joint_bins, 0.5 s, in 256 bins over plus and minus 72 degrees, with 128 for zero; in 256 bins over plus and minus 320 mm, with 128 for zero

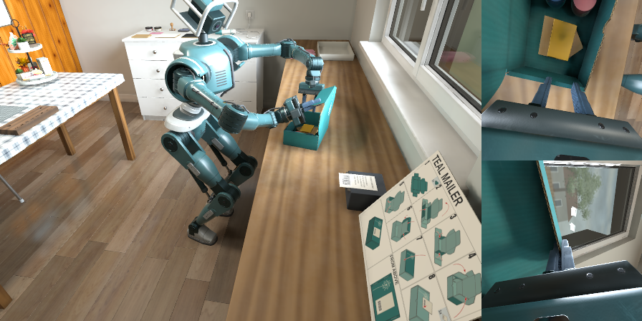R joints 80 32 -112 108 -49 -82 23, 559 -64 201, 89 21 42, -43 2 90, 2. L joints 88 36 -89 92 95 -82 -37, 495 123 83, 0 -18 -98, -100 4 -1, 39. Torso joints 278. Base. Camera 705 -1235 694, -32 76 -56, 93 37 -4

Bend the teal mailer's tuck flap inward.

140 135 141 150 184 140 112 1 127 128 128 128 127 129 128 92 130 128 128 128
